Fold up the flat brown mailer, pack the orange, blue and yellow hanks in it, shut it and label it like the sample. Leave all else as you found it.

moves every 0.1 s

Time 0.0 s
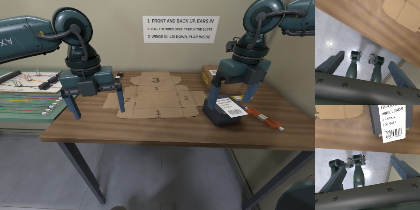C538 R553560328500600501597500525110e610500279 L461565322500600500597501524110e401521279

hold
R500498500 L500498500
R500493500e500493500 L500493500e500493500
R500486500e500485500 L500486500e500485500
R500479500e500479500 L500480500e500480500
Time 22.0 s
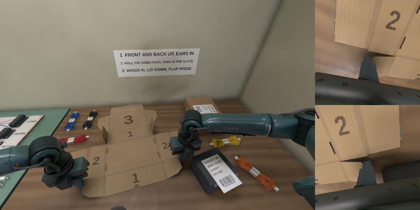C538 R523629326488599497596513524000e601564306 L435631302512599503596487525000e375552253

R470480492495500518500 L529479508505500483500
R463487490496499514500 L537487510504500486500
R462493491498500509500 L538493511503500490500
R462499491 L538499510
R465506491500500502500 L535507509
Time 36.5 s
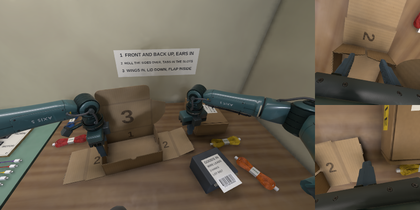C538 R540625358500600500597500526000e596560310 L447618332500600502474498597062e395547279

R501526501
R492515499e494503503
R487495498
R486477498500500500512
R482465498502500505500
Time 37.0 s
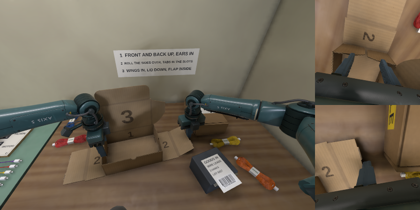C538 R537628357500600500597500525000e595561311 L447618332500600502474498596062e395547279

R478463498504500510526
R474466499504501514500
R470469500504501517522
R466473499505502519500
R462479497505502519521
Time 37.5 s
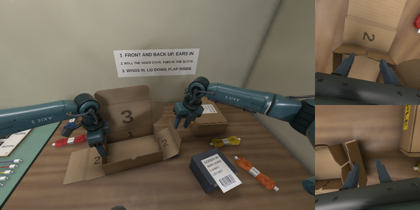C538 R524610356475597508594522525040e599557309 L447618332500600501474499596063e395547279

R462490497504503519500
R463501498504504519522
R467510499504504518500
R468514499504505518518
R472518500504505515500
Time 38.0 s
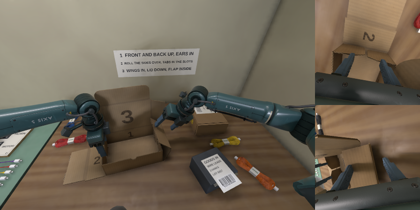C538 R506610354445582518583551522079e600564306 L447618332500600502474498596062e395547279

R478519501505505511489
R480515501506505505500
R480511500507504499477
R482508500507503493500
R487509502507503489482
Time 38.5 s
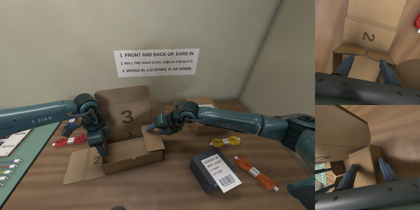C538 R495616354442575531581554522055e596570307 L447618332500600502474498596062e395547279

R494514503507502485500
R498519503506500483491
R499523501504499480500
R499525501504499478495
R500523502505500477500
